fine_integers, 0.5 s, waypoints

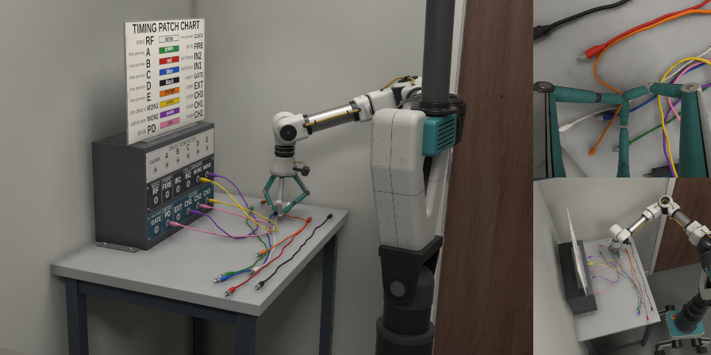R 552 -436 -3, 0 0 -100, 64 77 0, 0, tips 0 -5 166, 8 3 171, -2 5 166. Base. Camera -414 1269 656, 50 -83 -26, -85 -52 2
55210,-43557,-281,10741,29519,-15,0,0,-457,16550,816,347,17076,-212,513,16580,0,0,0

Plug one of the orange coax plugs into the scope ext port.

55201,-43554,-290,10743,29518,-15,2887,0,-2302,16750,1950,1118,16762,-1951,1109,16764,4,-6,-2
